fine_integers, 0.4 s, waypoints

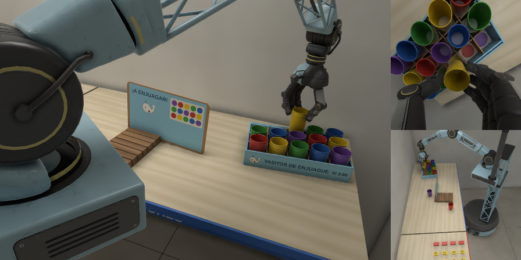R 920 155 153, -1 2 -100, 5 100 2, 50, tips 0 -35 176, 30 30 177, 0 38 178, -30 30 177. Base. Camera 47 -386 584, 53 70 -49, 82 -58 5
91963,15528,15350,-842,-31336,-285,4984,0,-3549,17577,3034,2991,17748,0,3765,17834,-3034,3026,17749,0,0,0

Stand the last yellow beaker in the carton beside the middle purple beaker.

91916,15556,9885,-838,-31364,-288,3493,0,-3042,17474,3034,3013,17749,0,2945,17651,-3034,3128,17749,-6,1,2
